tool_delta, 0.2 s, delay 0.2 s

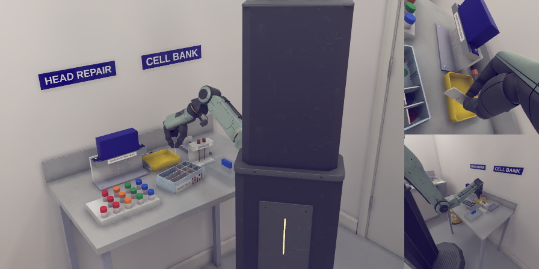R -137 716 1559, -11 97 23, -99 -12 5, 0, tips 19 48 148, 22 63 150, 8 54 76, -14 51 67. Base. Camera 821, -1 40 92, 100 4 0

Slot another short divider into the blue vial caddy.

R589487480488513446501t501510497i502488496m500499500r500500500 B500500500
